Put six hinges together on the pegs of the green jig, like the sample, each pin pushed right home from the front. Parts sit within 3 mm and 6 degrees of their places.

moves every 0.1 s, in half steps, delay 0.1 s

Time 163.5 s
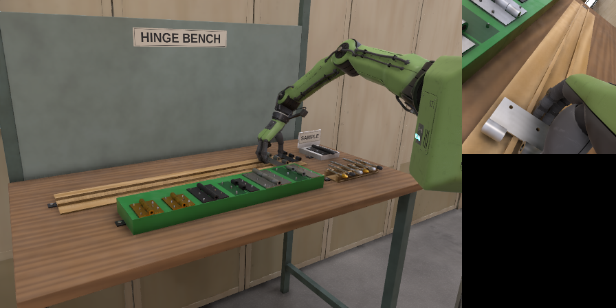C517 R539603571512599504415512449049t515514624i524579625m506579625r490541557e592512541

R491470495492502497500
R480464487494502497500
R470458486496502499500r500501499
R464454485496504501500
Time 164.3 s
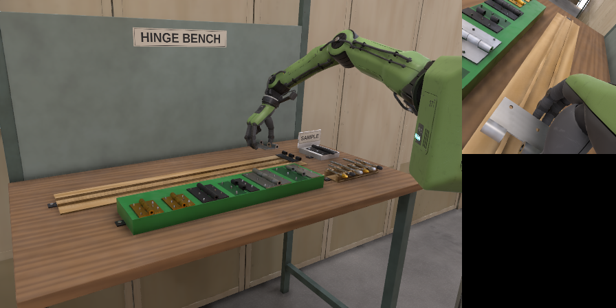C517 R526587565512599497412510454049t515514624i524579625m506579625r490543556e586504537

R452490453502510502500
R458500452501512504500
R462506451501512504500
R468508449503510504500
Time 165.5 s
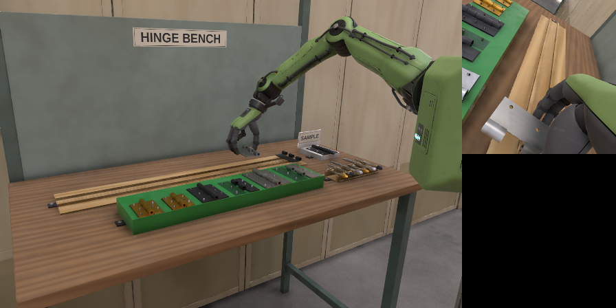C517 R512589548508600498406507466049t515514624i524579625m506579625r490543556e583497533

B481500509
B467500512
R504494497 B454500511
B445500515
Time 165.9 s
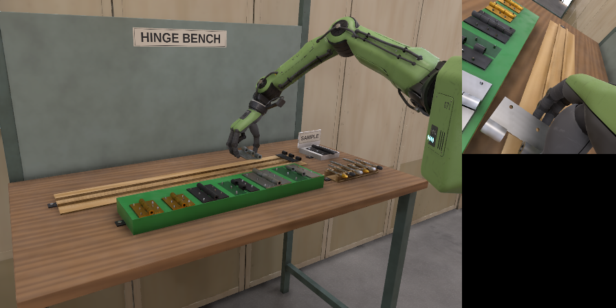C517 R516589539508600499408507460049t515514624i524579625m506579625r490543556e588497529

B438500519
B436500523
R498500498 B436501524
B441501524
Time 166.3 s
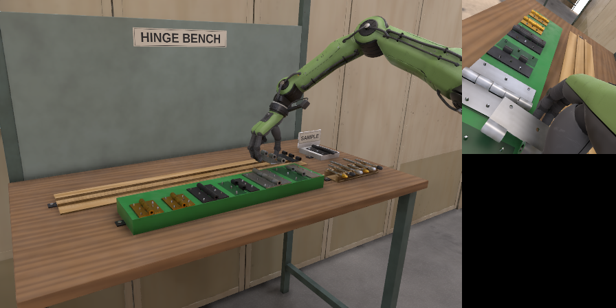C517 R534588527508600499412507454049t515514624i524579625m506579625r490543556e605497523

R498498500500500500500 B448501522
R498500500 B459501520
R496502501 B471502514
R496502501 B486502508
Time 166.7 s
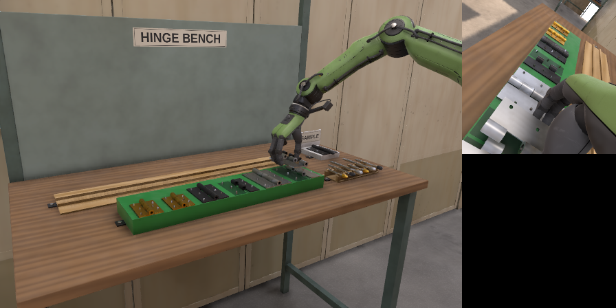C517 R546588520508600500414507449049t515514624i524579625m506579625r490543556e617497520

hold
hold
hold
hold
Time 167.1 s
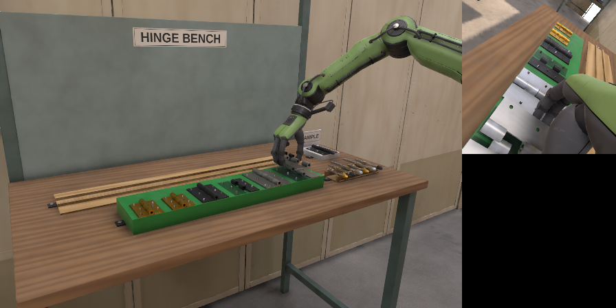C517 R545589520508600500414507449049t515514624i524579625m506579625r490543556e618497519

hold
hold
hold
R500506498502500502500 B500500500
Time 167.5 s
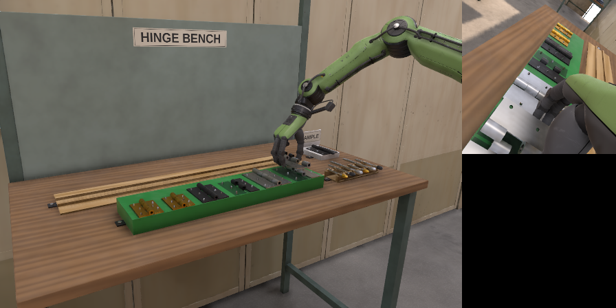C517 R546589520508600500415507449049t515514624i524579625m506579625r490543556e618497519

R505512495
R507514495502500502500
R504510497502500502500
R503506496502500502500
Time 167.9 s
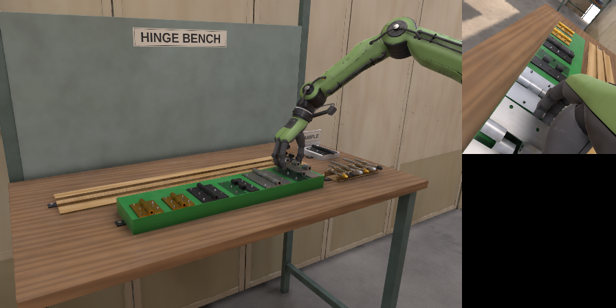C517 R547591519507600501414506449049t515514624i524579625m506579625r490543556e618498520

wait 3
R500498500
hold
R500502500
R500506498502500500500
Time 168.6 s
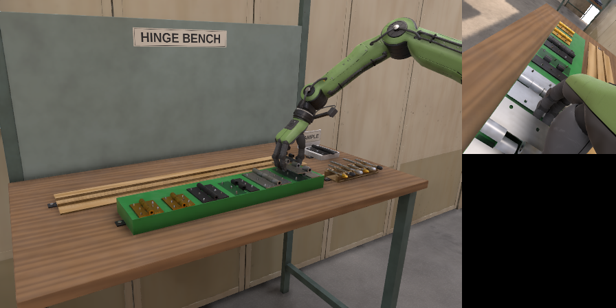C517 R547592519506600501414506449049t515514624i524579625m506579625r490543556e618498520

R500510498504500499500
R500512498504500499500
R500512498504500499500
R500510498504500499500
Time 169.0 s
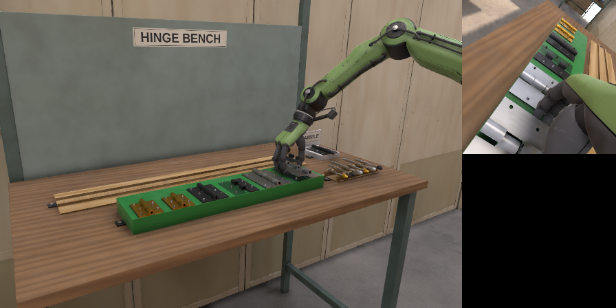C517 R547594519507600504414508449049t515514624i524579625m506579625r490543556e617499519

R498506498504500499500
hold
R500500500
hold
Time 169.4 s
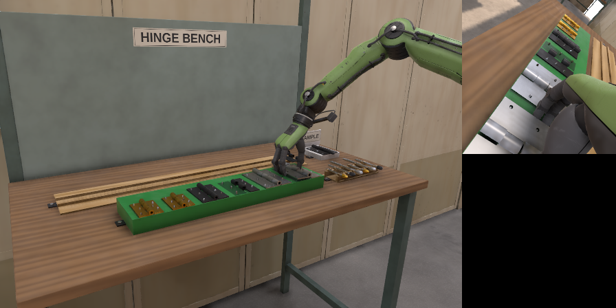C517 R547595519507600506414509449049t515514624i524578625m506578625r490543556e616498519

hold
R500502500t501508499i500497500m499496499
Rt499500500i500499500m500499500
Rt500499500i500502500m500502500
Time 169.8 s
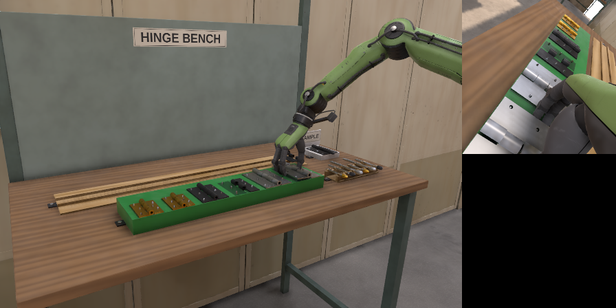C517 R547595519507600506414509449050t515514624i524579625m506579625r490543556e616499519

Rt500497500i500503500m500503500
Rt500496500i500505500m500504500
Rt500496500i500506500m500506500r500499502
Ri500506500m500506500r500499505
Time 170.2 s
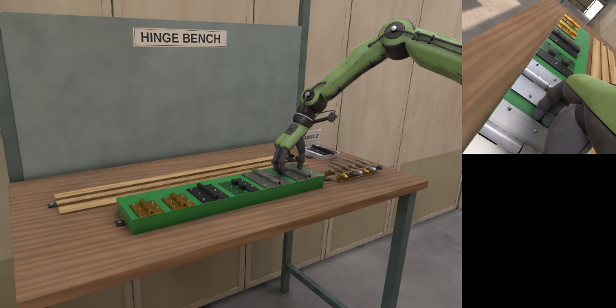C517 R547595519507600506414509449056t515510624i524581625m506581625r490543556e616499519

Ri500506500r500498507
Rm500503500r500498506
Rr500499505
hold
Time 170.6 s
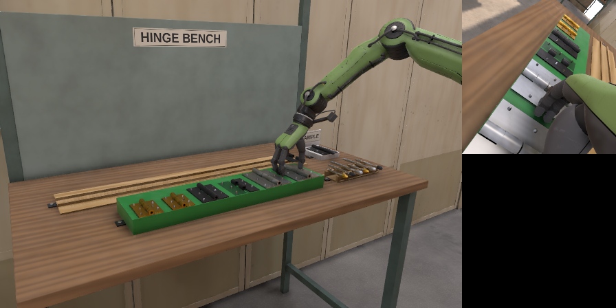C517 R547595519507600506414509449062t515509624i524586625m506586625r490540563e616499519

Ri500502501
hold
Rm500500501
Rm500499500
R500500498498500498500m500498500
R498490498496500497500
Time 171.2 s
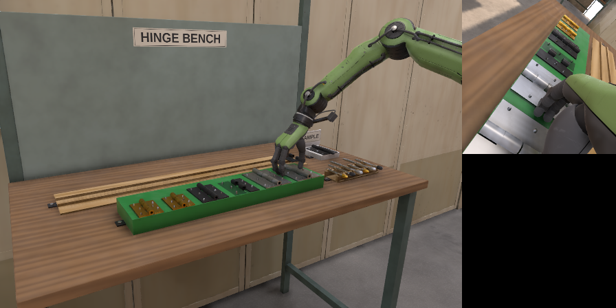C517 R547595519507600506414509449062t515508624i524586626m506586625r490540566e616498519

R498482502494500497500
R503476508492498497500i500498499
R507476521494494497500t500504500m500496500
R511482538498488498500i500496500
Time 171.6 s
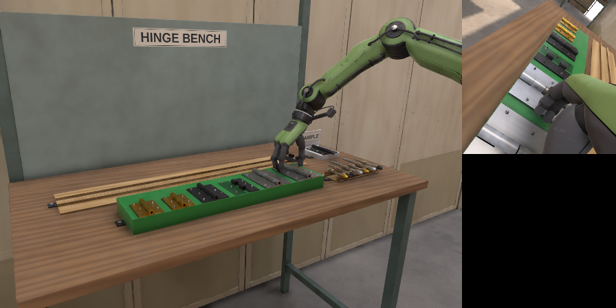C517 R547591520509600501415508448062t515509624i524586625m506585625r490540566e617498520

R517488553500484498500t500504500i500498500m500498500
R524490562500482498500t501515499i499492500m500493499r500500498
R530490563500482498500t500504500i500498500m500498500r500500501
R532494559500482498500t500497500i500499500m500501500r500500501
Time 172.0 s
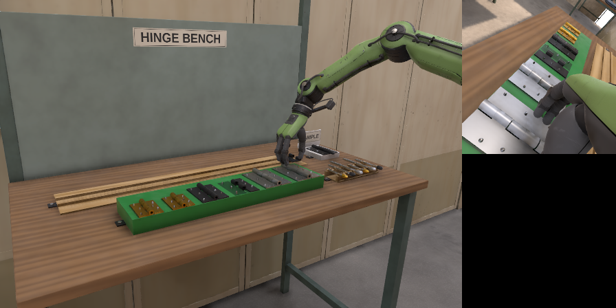C517 R551589531510600502422509438045t516519624i523580625m506578625r490540565e619502522

R535496555502482498500
R534498551502484498500
R534502545502486498500
R535502541500486498500
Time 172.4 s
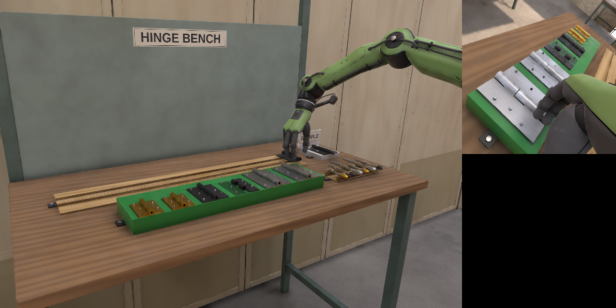C517 R558588542510599504430510429053t515513624i523581625m506581625r490540566e621506525

R528502530500490498500
R514502516
hold
hold
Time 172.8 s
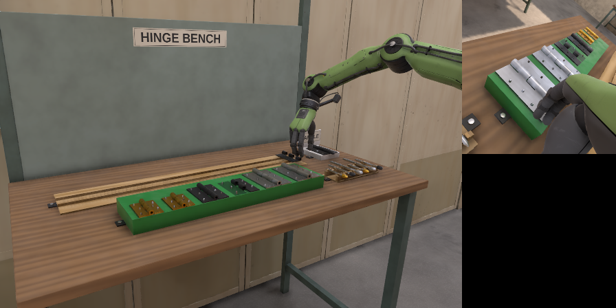C517 R563589548511599504434510425053t515513624i523581625m506581625r490540566e622508525

hold
hold
hold
B507500495
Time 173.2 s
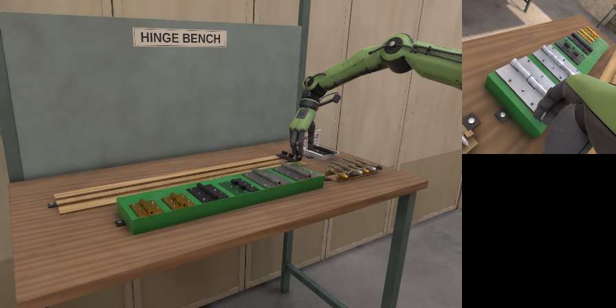C517 R563589548511599505434511426053t515513624i523581625m506581625r490540566e622508525

B519500485
B534499474
R494504501 B546498464
B556498458
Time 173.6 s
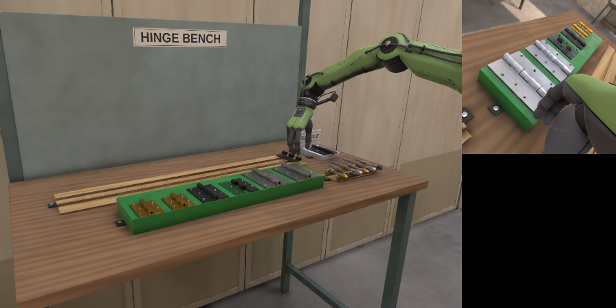C517 R560588555511599504430511430053t515513624i523581625m506581625r490540566e617508529

R500502502 B562497454
B564497451
B564497452
B560497457
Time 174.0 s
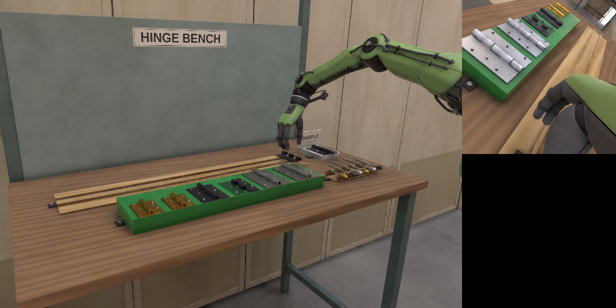C517 R555589571512599502421511440053t515513624i523581625m506581625r490540566e608508538

B553498461
B543498469
B531499479
B516499489
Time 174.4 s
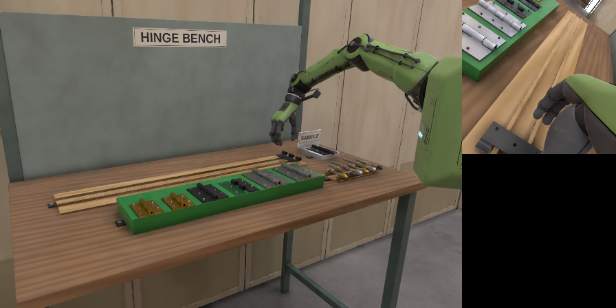C517 R552589583512599501415511448053t515513624i523581625m506581625r490540566e602508545

R501496496
hold
hold
hold
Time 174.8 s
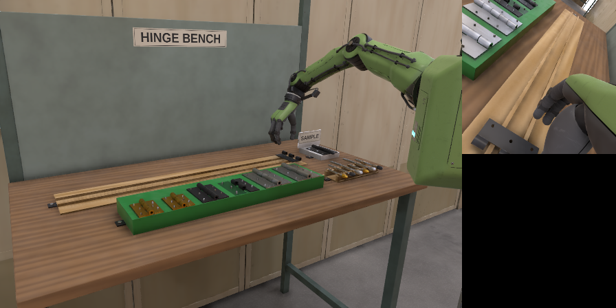C517 R552588583512599501415510448053t515513624i523581625m506581625r490540566e601508545

R498502502
hold
hold
R507516493498500498500
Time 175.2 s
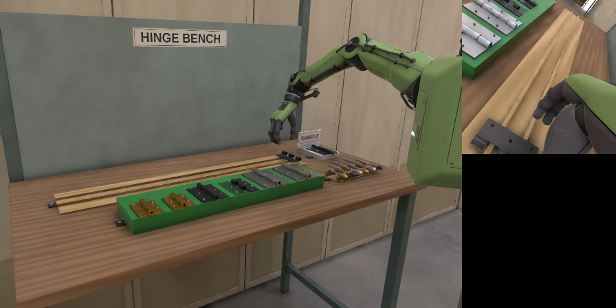C517 R552588584512599501415511448053t515513624i523581625m506581625r490540566e601508545

R510532489499500496500
R512540489501500496500
R509538491
R509534491502500498500
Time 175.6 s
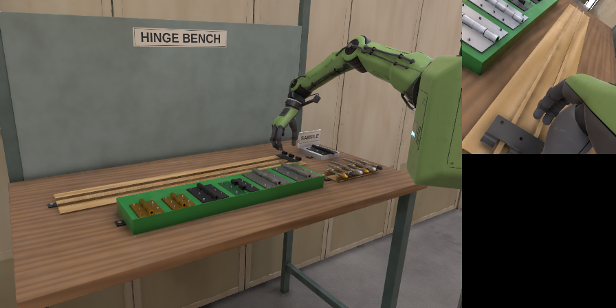C517 R554596582514599501415513449053t515513624i523581625m506581625r490540566e602510546

R505532491504500501500
R503528494506500503500
R501526496506500503500
R500520498506500503500
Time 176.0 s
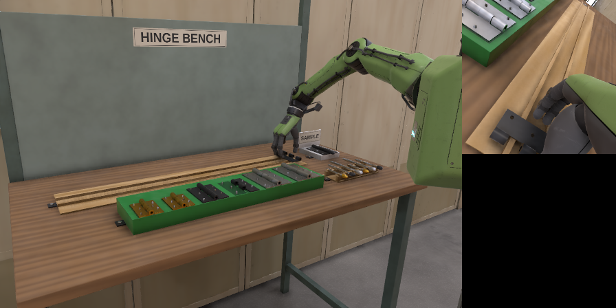C517 R555602581513599504415513449053t515513624i523581625m506581625r490540566e603511546

R500516498506500503500
R500508500
hold
hold
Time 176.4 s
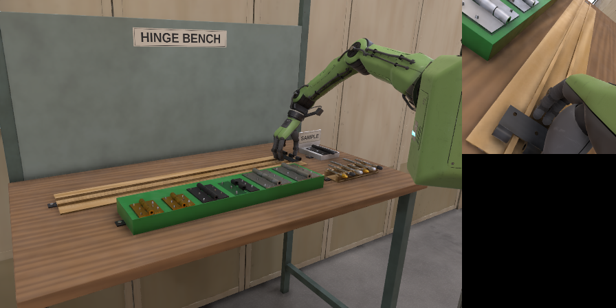C517 R555604580512599507415513449053t515513624i524580625m506581625r490540566e603512546

Rt500505500i500496500m500496500
Rt500511500i500489500m500489500
Rt500504500i500498500m500499500r500500499
Rt500507499i500498499m500499499r500500497
Rt501510499i499498500m500498499
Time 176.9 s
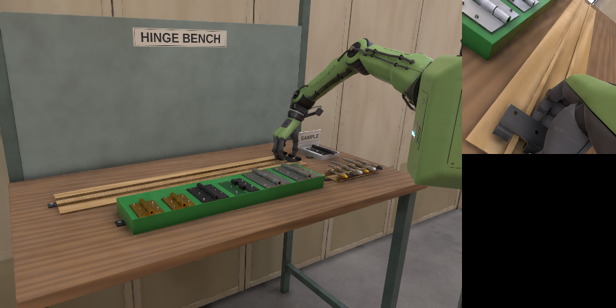C517 R555604580512599507415513449043t515517624i524576625m506576625r490540565e604512546

Rt501509499r500500497
Rt501510498i499493499m500495499r500500497
Rt501511498i500492499m500494499r500500497
Rm500494499r500500497
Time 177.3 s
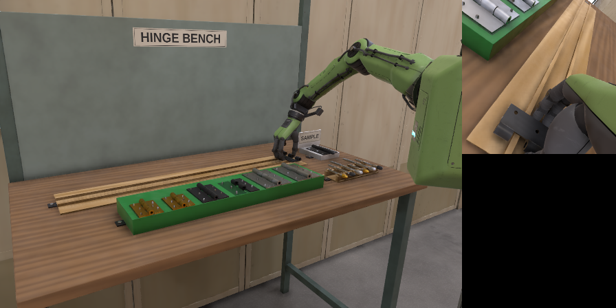C517 R555604580512599507415513449041t515520624i523576625m506576625r490540561e603512546

R500500500i500493499r500501497
R502492502498500498500
R500480502494500497500
R490470499492502497500t500511498i499494499r500501498
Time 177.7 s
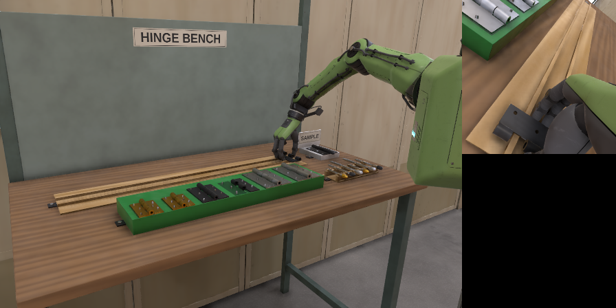C517 R555603581513599505415514449041t515519624i524575625m506575625r490541558e603512546

R481464491492504497500
R469458488494504497500
R459454486496506499500r500501499
R450450485498510500500
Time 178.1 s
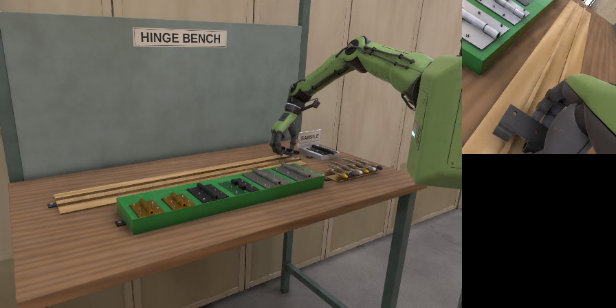C517 R550595579514599500414513451041t515519624i524575625m506575625r490542556e600508545

R444452478498512500500
R436466463500516502500
R431486446502520502500
R428502432502524502500
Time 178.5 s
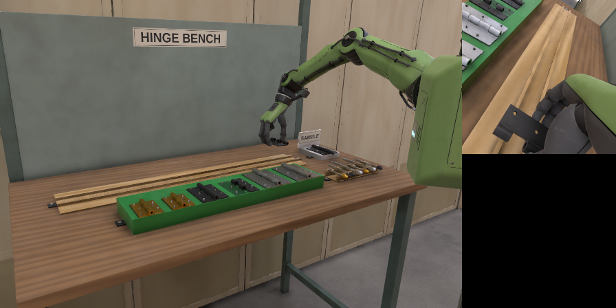C517 R538588573514599498409512459041t515519624i524575625m506575625r490543556e595501542

R430506422503526504500
R434504419503528506500
R444500420503528506500
R455498427501526506500
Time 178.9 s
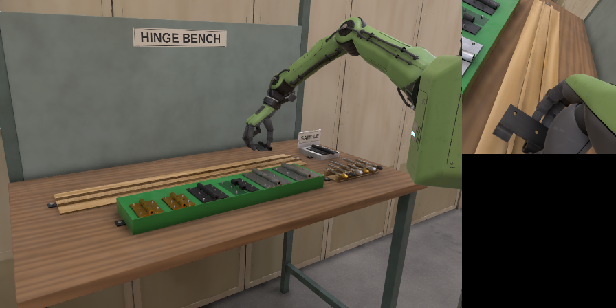C517 R524589557511599498403511478041t515519624i524575625m506575625r490543556e590494537

R466500437501522506500
R481498461501514504500
Rt502511498
hold
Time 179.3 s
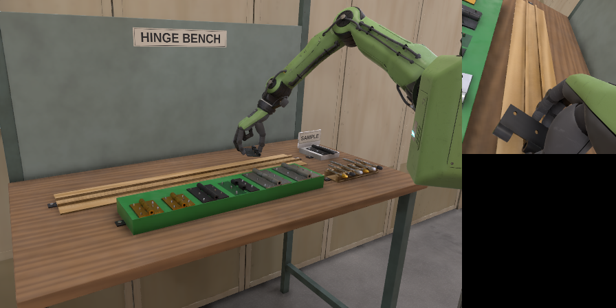C517 R517588547508600498401508491041t515519624i524575625m506575625r490543556e587490534

hold
hold
B500500501
R500500498500500500500 B496500509
